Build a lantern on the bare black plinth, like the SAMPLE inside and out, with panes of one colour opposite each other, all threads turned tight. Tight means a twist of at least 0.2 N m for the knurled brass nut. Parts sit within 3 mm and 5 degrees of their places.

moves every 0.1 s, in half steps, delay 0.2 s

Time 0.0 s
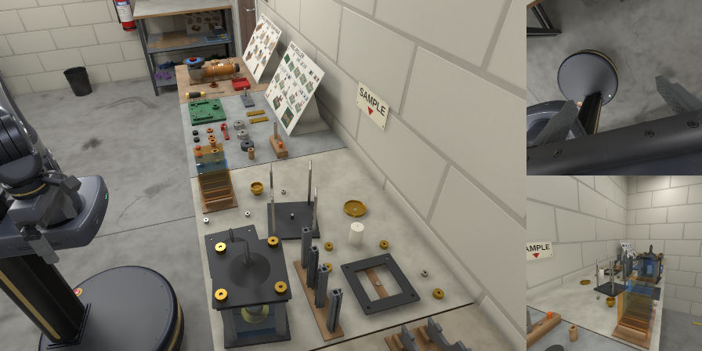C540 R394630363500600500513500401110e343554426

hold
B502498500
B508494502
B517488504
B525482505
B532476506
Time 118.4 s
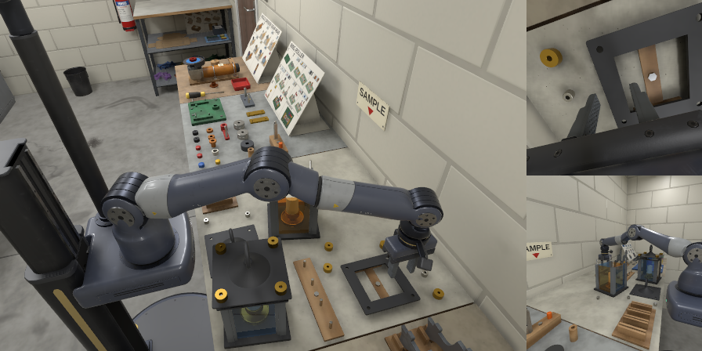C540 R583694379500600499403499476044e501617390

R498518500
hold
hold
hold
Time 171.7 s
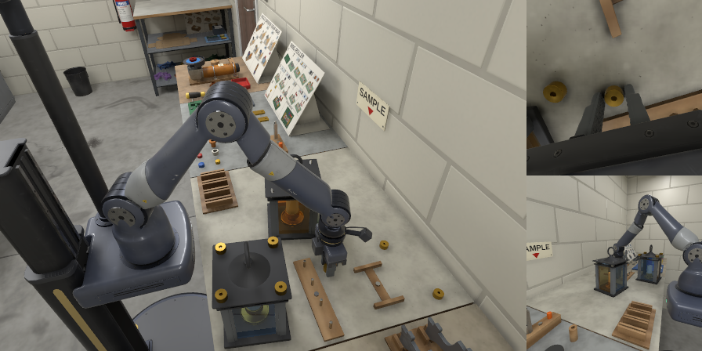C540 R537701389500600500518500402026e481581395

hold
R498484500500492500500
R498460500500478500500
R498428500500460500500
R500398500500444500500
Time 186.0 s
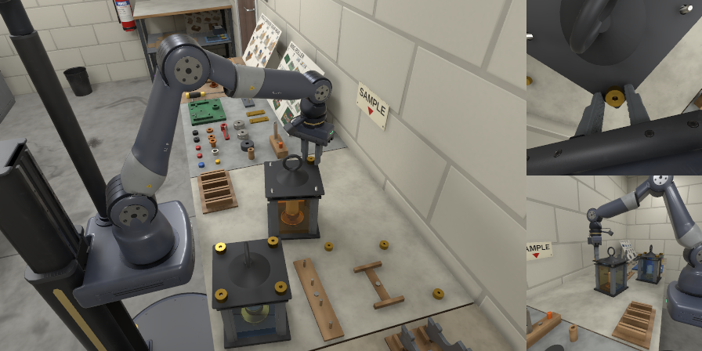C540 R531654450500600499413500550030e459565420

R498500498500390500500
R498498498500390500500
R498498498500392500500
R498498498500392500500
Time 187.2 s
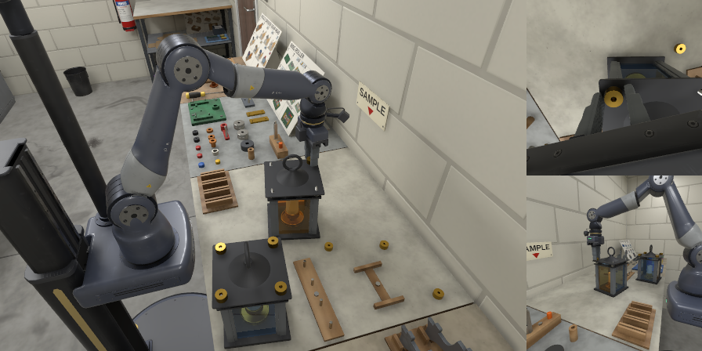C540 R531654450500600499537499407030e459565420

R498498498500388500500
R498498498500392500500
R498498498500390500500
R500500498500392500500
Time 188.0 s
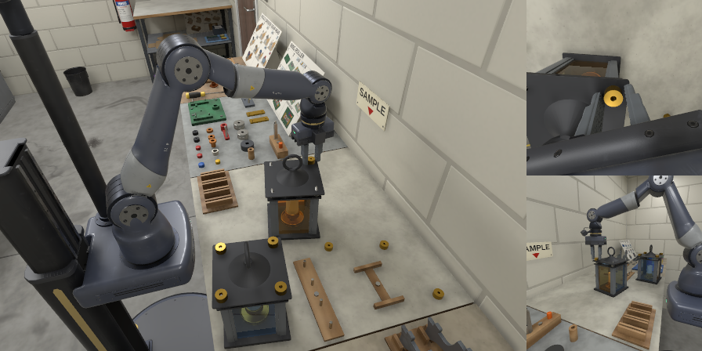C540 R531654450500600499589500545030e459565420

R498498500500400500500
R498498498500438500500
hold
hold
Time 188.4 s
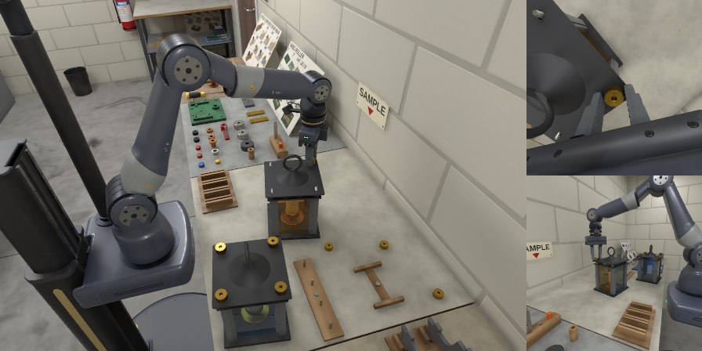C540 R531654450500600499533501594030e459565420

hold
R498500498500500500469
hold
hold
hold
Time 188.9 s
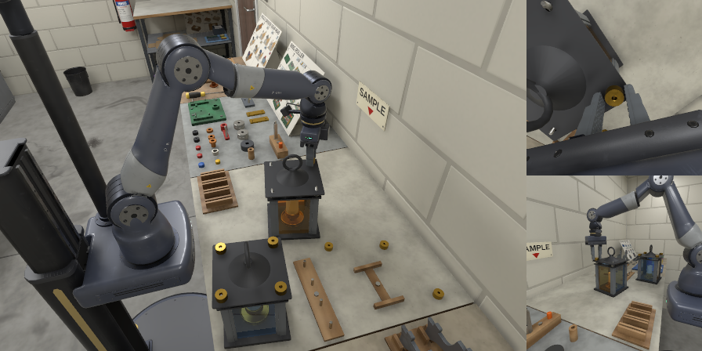C540 R531654450500600499529501596026e459565420

R498498498500524500500
R498498498500568500500
R498498498500598500500
R498498498500610498500
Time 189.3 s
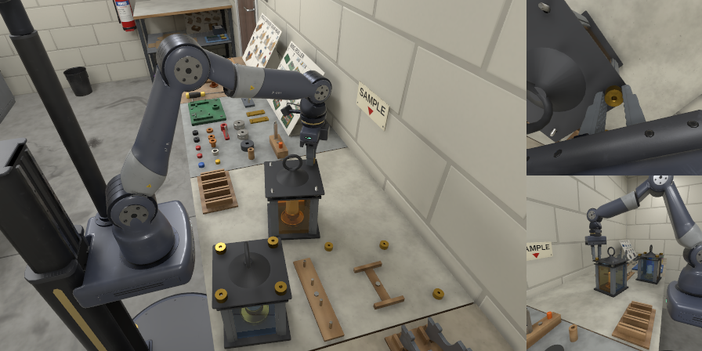C540 R531654450500600499536501593024e459565420

R498498498500608498500
R500498498500610500500
R500498498500610500500
R500498498500610500500
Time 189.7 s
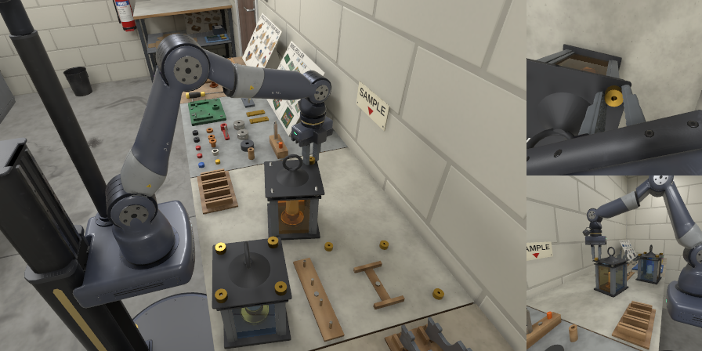C540 R531654450500600499591500541024e459565420

R500498498500610500500
R500498498500612498500
R500498498500610498500
R500498498500608498500
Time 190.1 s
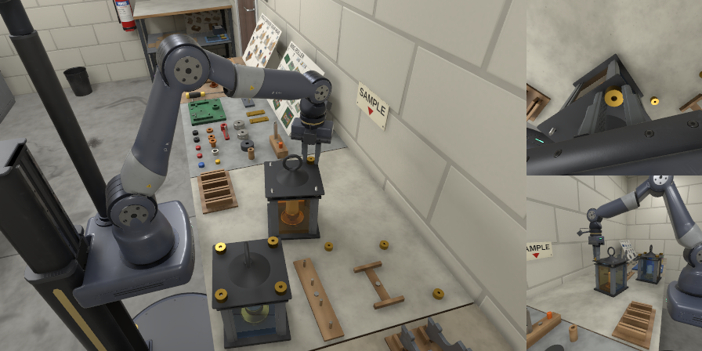C540 R531654450500600499595500470024e459565420

R500498498500610498500
R500498498500608498500
R500498498500608498500
R500498498500608498500
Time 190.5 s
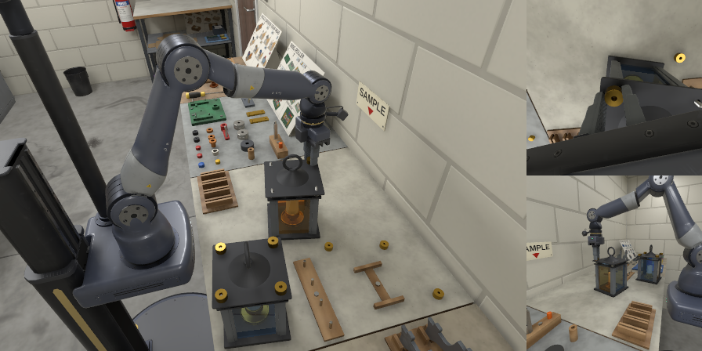C540 R531654450500600499533499405024e459565420

R500498498500610498500
R500498498500610500500
R500498498500612500500
R500498498500608498500
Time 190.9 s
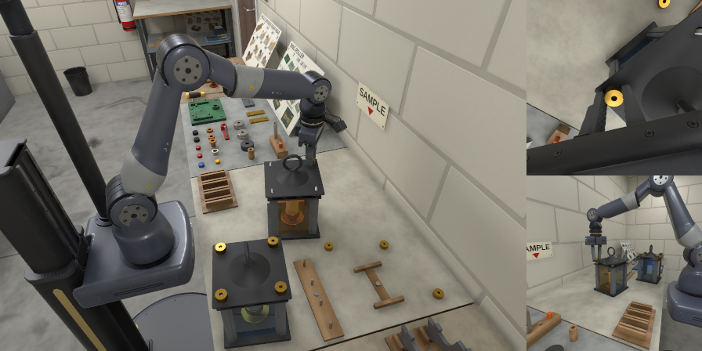C540 R531654450500600499453500412024e459565420

R500498496500610498500
R500498496500610500500
R500498496500610500500
R500498496500608500500
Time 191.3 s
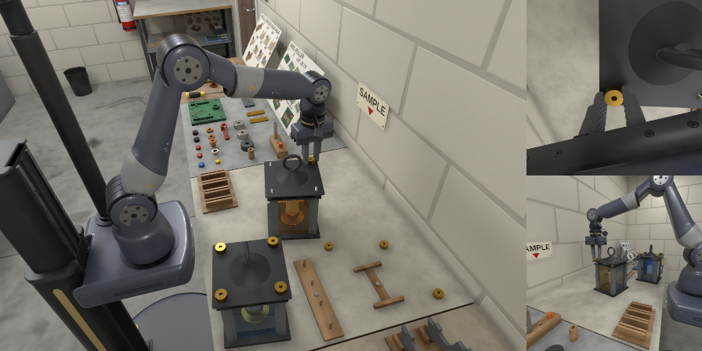C540 R531654450500600500403500476024e459565420

R500498498500608500500
R500498498500610500500
R498498498500584500500
R498498498500540500500
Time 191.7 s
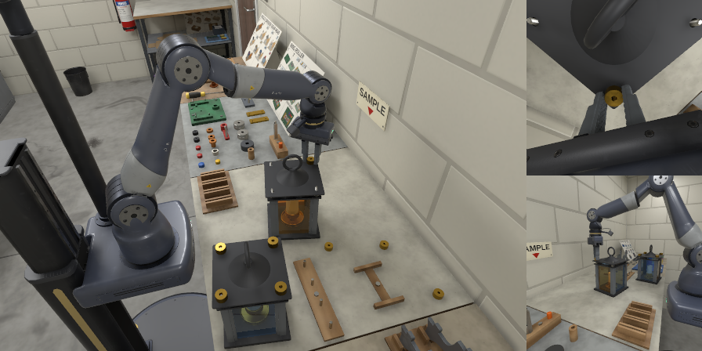C540 R531654450500600500416500555024e459565420

R498498498500510500500
hold
hold
R498498498500500500510
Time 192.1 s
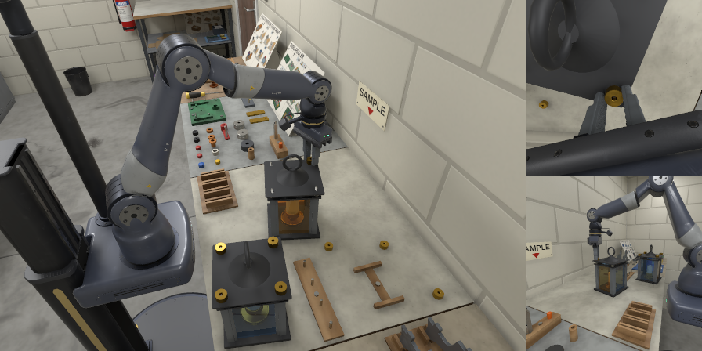C540 R531654450500600500443500582024e459565420

R498498498500500500507
hold
hold
R500500498500472500500
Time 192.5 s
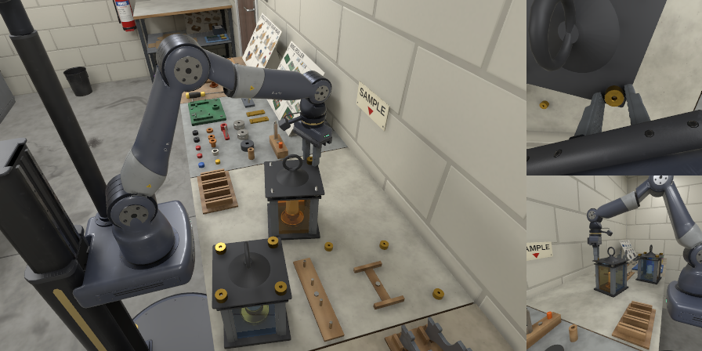C540 R531654450500600500444500583031e459565420

R500500498500426500500
R498500498500394500500
R498498498500382500500
R498498498500378500500
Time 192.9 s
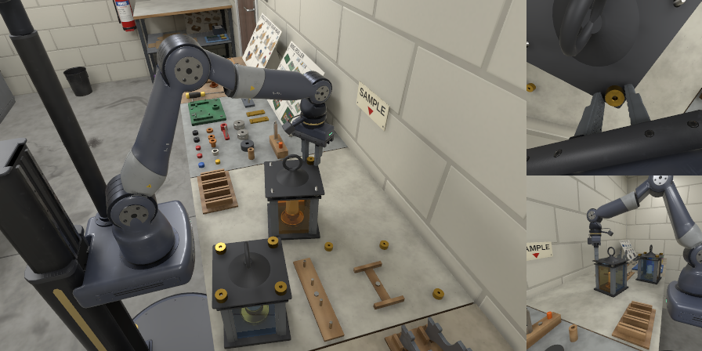C540 R531655450500600499418500557031e459566420

R498498498500380500500
R498498498500380500500
R498498498500382500500
R498500500500382500500
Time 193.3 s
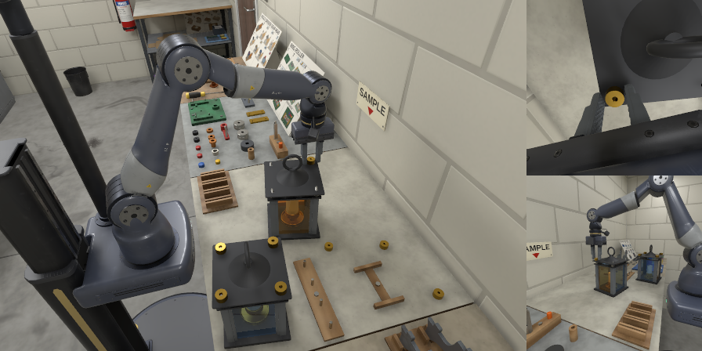C540 R531654450500600499404500471031e459565420

R498500500500380500500
R498498498500382500500
R498498498500384500500
R500498498500380500500
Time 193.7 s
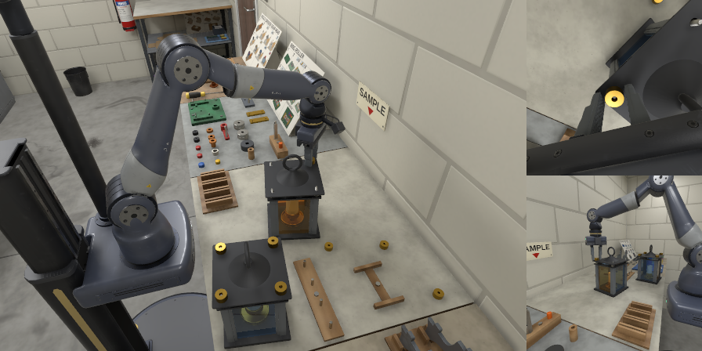C540 R531655450500600499463499407031e459565421

R500498498500382502500
R498498498500382502500
R498500498500380500500
R498500498500380500500
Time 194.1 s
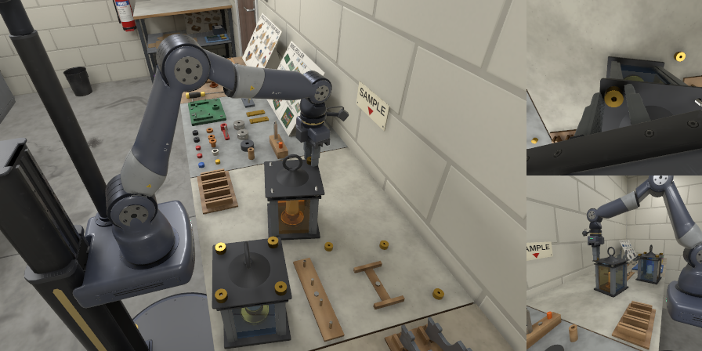C540 R531654450500600499549500413031e459565420

R498498498500384500500
R498498500500382500500
R498498500500382500500
R498498498500384500500
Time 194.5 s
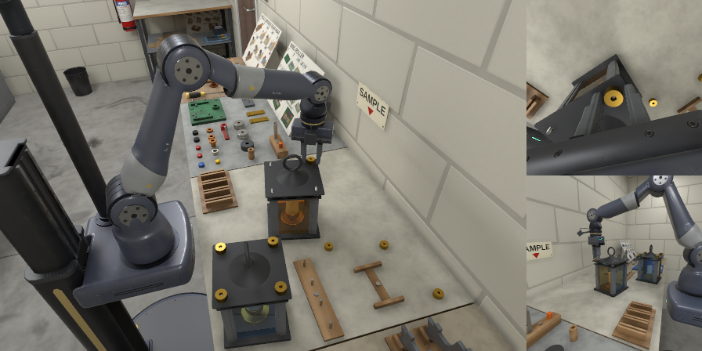C540 R531654450500600499599500485031e459565420

R500498498500380500500
R500500498500382500500
R498500498500382500500
R498498498500406500500
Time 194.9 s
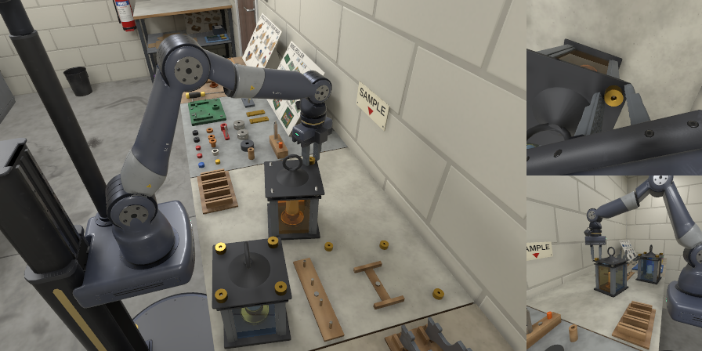C540 R531654450500600499574501567031e459566421

R498498498500454500500
hold
hold
hold
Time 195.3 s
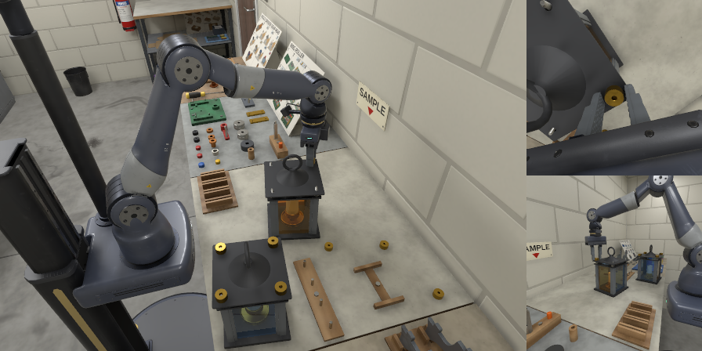C540 R531654450500600499529501596031e459566421

R498498498500502500469
hold
hold
hold
R498498498500524498500
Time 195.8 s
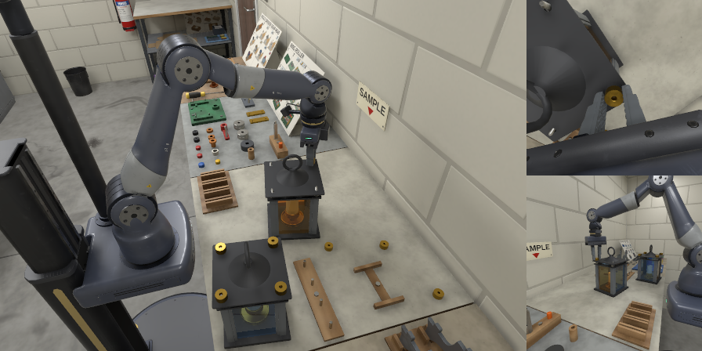C540 R531655450500600499530501596024e459566421

R498498498500568498500
R498498498502598500500
R498498498502608500500
R498498498500610500500
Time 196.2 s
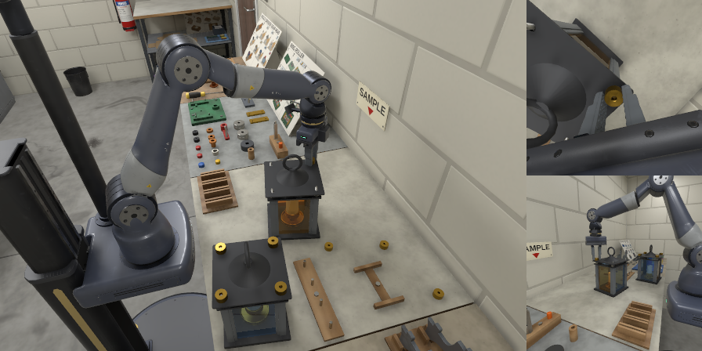C540 R531655450500600499559501580024e459565421

R500498498500612500500
R500498498500608500500
R500498498500610498500
R500498498500610498500
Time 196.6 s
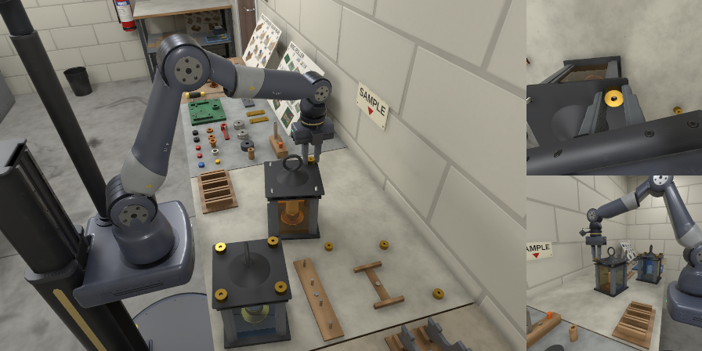C540 R531655450500600499599500511024e459565420

R500498498500608500500
R500498498500612500500
R500498498500612498500
R500498498500610498500
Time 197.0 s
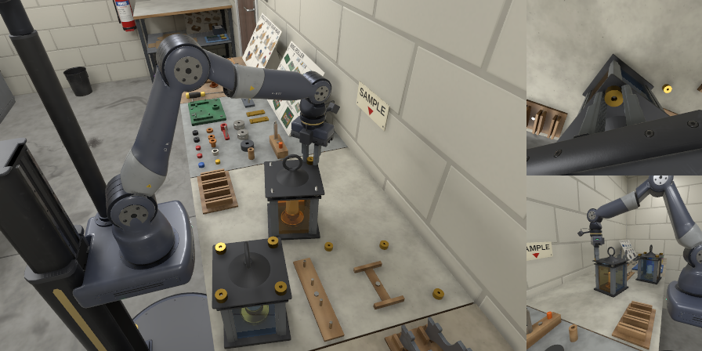C540 R531655450500600499576500435024e459565420

R500498498500608500500
R500498498500608500500
R500498498500610498500
R500498498500610498500
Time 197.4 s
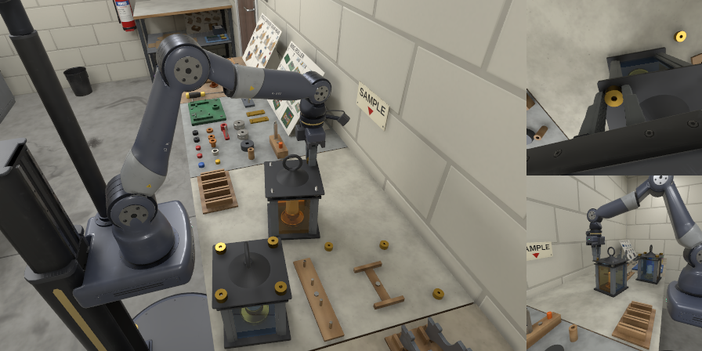C540 R531655450500600500502500400024e459565420

R500498498500612500500
R500498498500610500500
R500498498500610500500
R500498496500610500500
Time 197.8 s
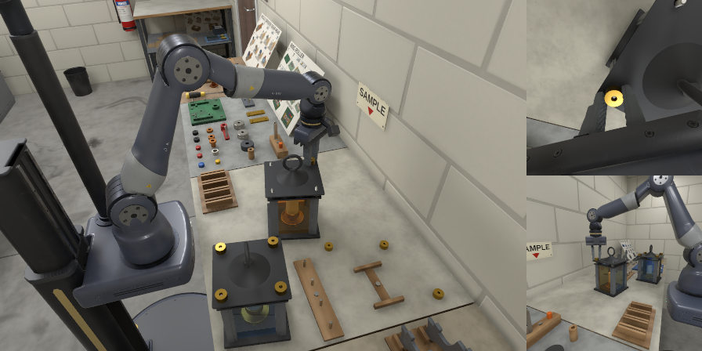C540 R531655450500600500428500431024e459565420

R500498496500608500500
R500498496500608500500
R500498496500610500500
R500498498500610500500
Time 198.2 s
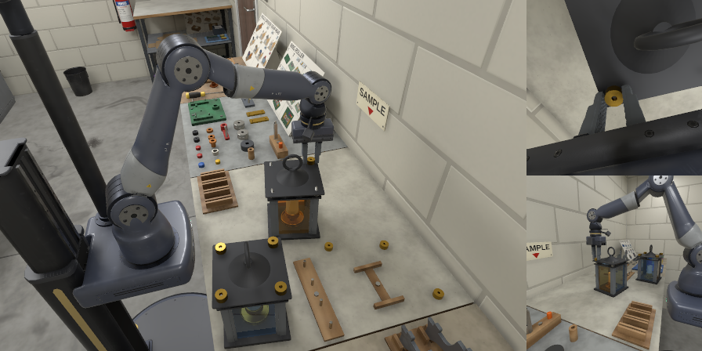C540 R531655450500600500400500506024e459565420

R500498498500612500500
R498498498500584500500
R498498498500538500500
R498498498500510500500
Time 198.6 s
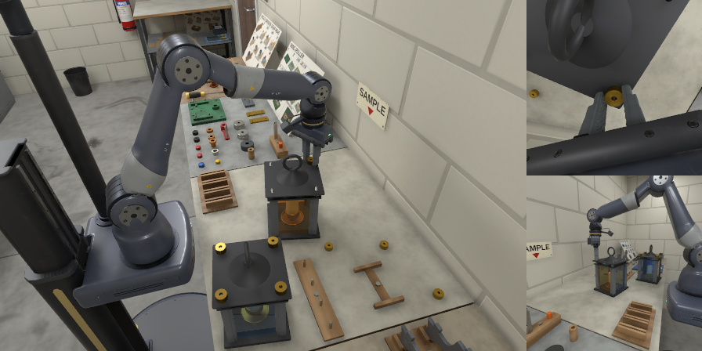C540 R531655450500600500436500577024e459565420

hold
hold
R498498498500500500510
R498498498500500500507
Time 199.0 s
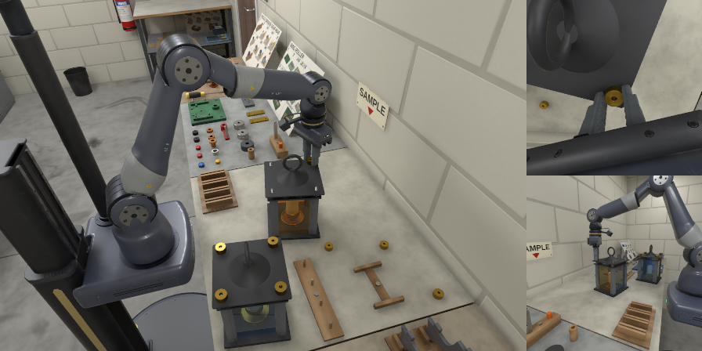C540 R531655450500600500444500583024e459565420

hold
hold
R500500498500476500500
R500500498500432500500
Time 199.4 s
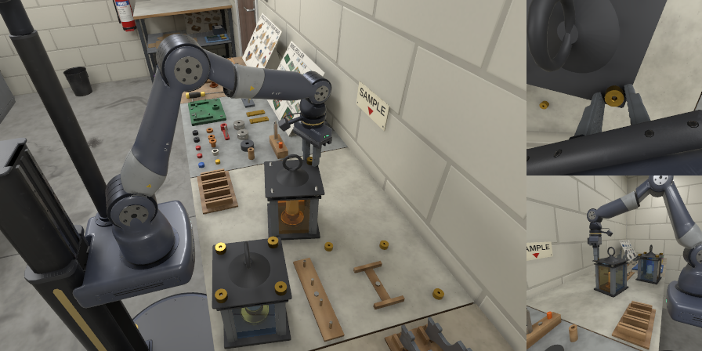C540 R531655450500600500444500583031e459565420

R498498498500400500500
R498498498500390500500
R498498498500390500500
R498498498500390500500
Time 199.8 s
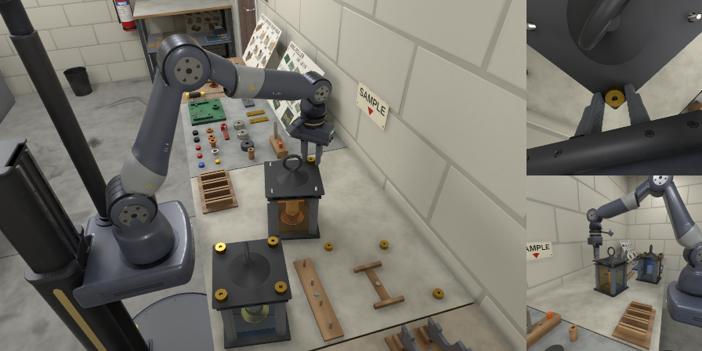C540 R531655450500600499414500551031e459566420

R498498498500388500500
R498500498500390500500
R498500500500392500500
R498498500500390500500
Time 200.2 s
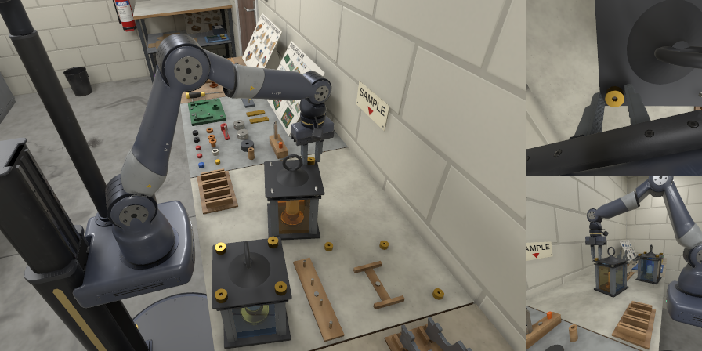C540 R531655450500600499408500461031e459565420

R498498498500390500500
R498498498500390500500
R500498498500390500500
R500498498500392500500
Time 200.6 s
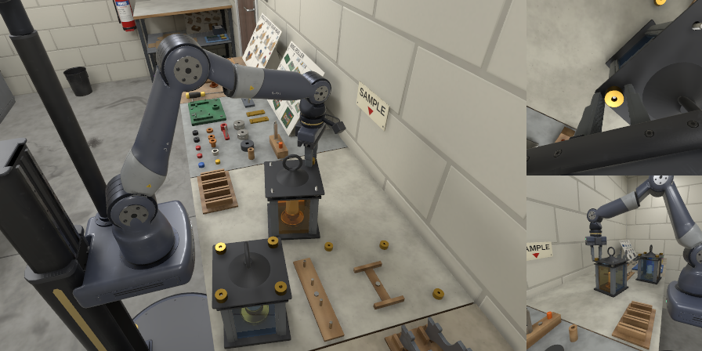C540 R531655450500600499467499406031e459565420

R498500498500390500500
R498500498500390500500
R498498498500390500500
R498498498498390500500
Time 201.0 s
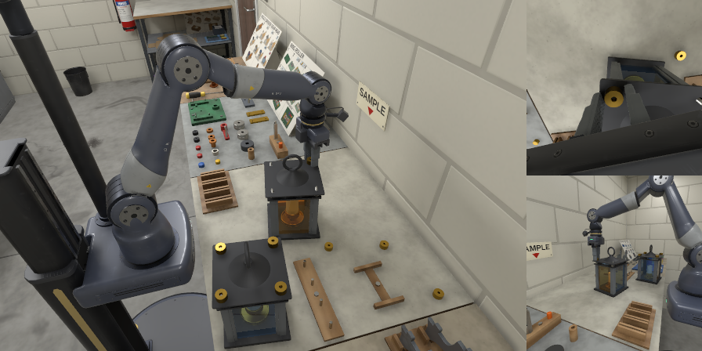C540 R531655450500600500546499411031e459565420

R498498498498392500500
R498498500500390500500
R500500500500392500500
R500500498500392500500
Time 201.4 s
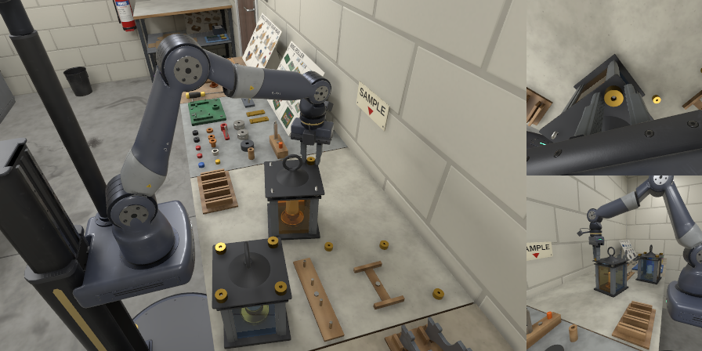C540 R531655450500600499597499475031e459565420

R498498498500388500500
R498498498500390500500
R498498498500392500500
R498500498500390500500
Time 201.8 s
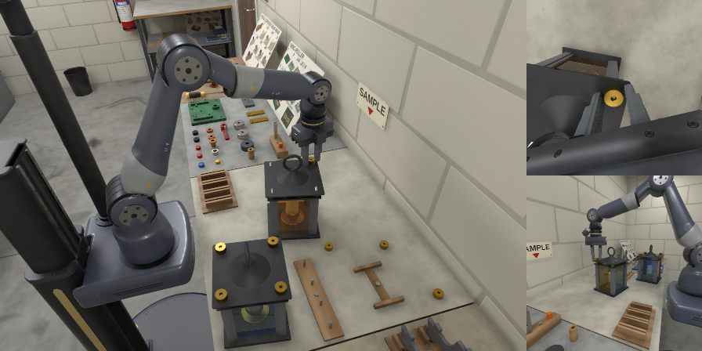C540 R531655450500600499584500554031e459565420

R498498498500416500500
R498498498500460500500
hold
hold
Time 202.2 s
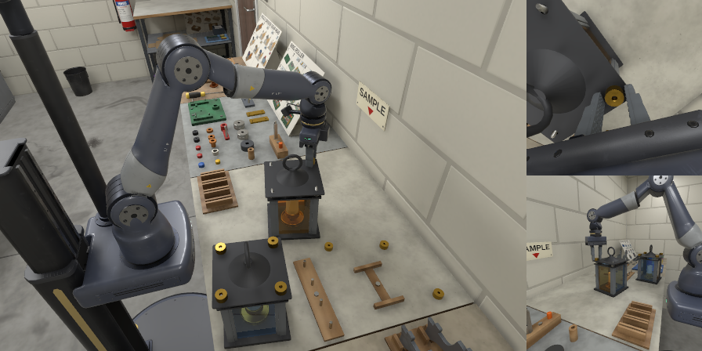C540 R531655450500600499530501595031e459565420

R498498500500500500469
hold
hold
R500500498
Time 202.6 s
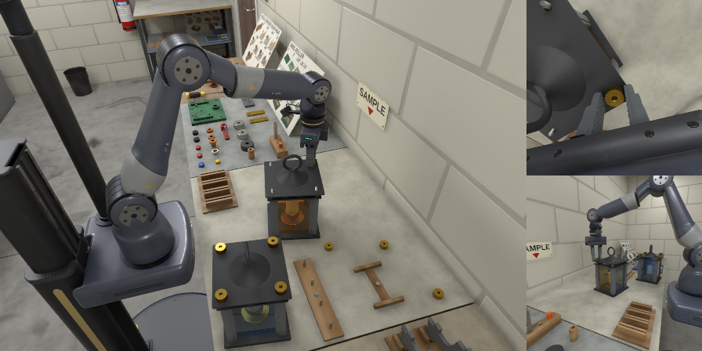C540 R531655450500600499529501596025e459565420

R500500498500508500500
R500500498500550500500
R500500498500592500500
R500500498500610500500
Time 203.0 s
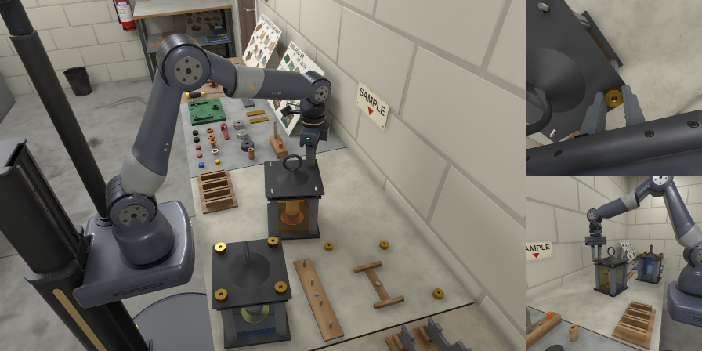C540 R531655450500600499536501593023e459565421

R500500498500614500500
R500500498500616500500
R500500498500618500500
R500500498500614500500
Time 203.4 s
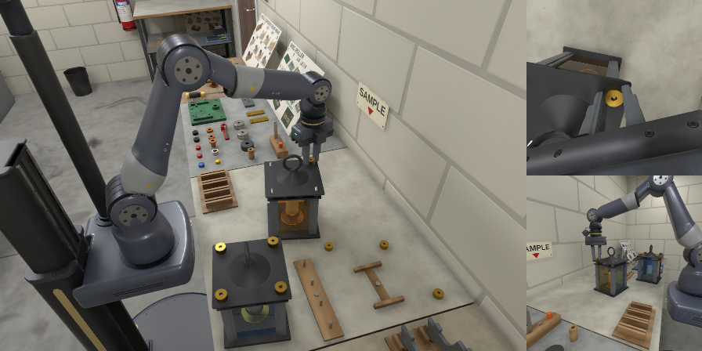C540 R531655450500600499593500537023e459566420

R500500498500616500500
R500500498500614500500
R500500498500612500500
R500500498500616500500
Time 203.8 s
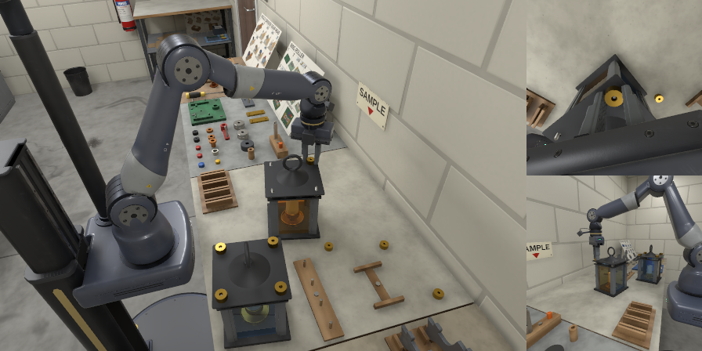C540 R531655450500600500588500453023e459566420

R500500498500618500500
R500500498500614500500
R500500498500614500500
R500500498500616500500
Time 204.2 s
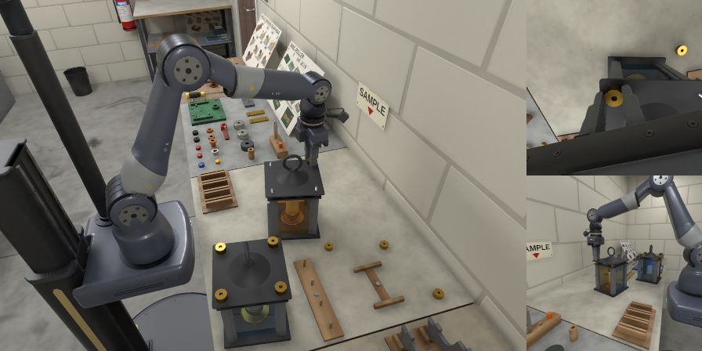C540 R531655450500600500521500402023e459565420

R500500498500616500500
R500500498500614500500
R500500498500616500500
R500500498500616500500
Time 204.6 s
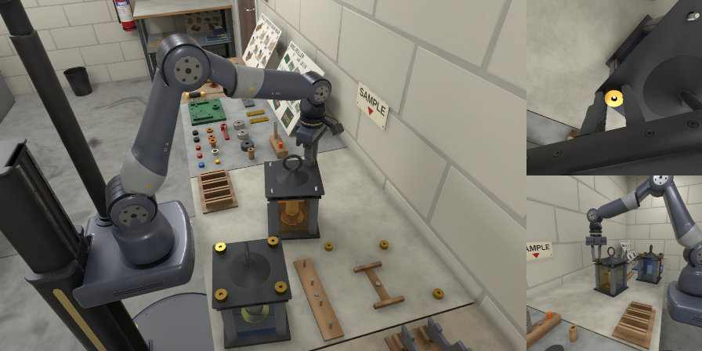C540 R531655450500600500439500421023e459565420

R500500498500616500500
R500500498500600500500
R500498500500582500500
R500498500500560498500
